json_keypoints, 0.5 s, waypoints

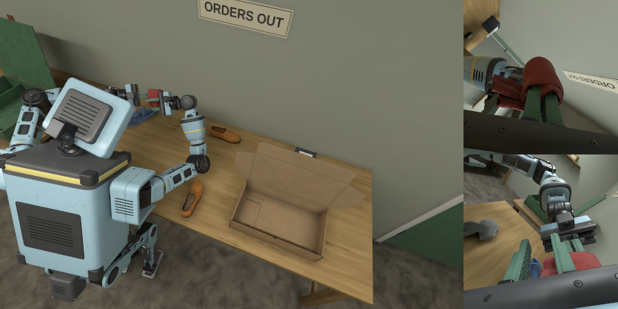R 515 -118 314, -13 97 -19, 60 23 77, 30. L 588 -109 319, 25 -97 7, 58 21 79, 4. Base. Camera -269 -641 1071, 60 6 -79, 19 -98 6
{"right": {"points": [530.3, -235.1, 336.5, 500.1, -123.8, 294.6, 530.2, -112.5, 333.4]}, "left": {"points": [557.4, 6.9, 311.3, 594.7, -106.4, 328.7, 580.8, -111.4, 309.9]}, "base": [0.0, 0.0, 0.000]}

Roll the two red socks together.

{"right": {"points": [488.6, -245.2, 343.8, 458.4, -134.0, 301.9, 488.5, -122.6, 340.7]}, "left": {"points": [557.2, 6.7, 311.4, 593.5, -107.0, 327.3, 581.7, -111.2, 311.6]}}
